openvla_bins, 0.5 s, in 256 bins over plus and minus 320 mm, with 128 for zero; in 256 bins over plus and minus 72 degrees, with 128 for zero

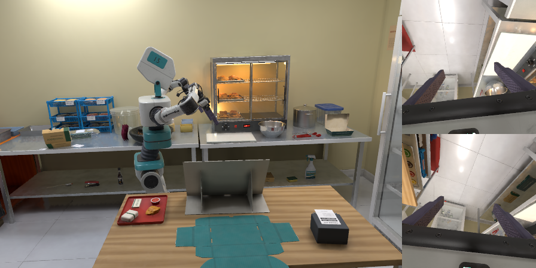R 86 -90 1900, 52 78 35, -23 -27 94, 128. L -11 -200 2294, 51 78 35, -24 -26 94, 128. Base. Camera 768, -3 -96 -27

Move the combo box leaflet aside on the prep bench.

128 128 128 128 128 128 255 128 128 128 128 128 128 255 160 126 116
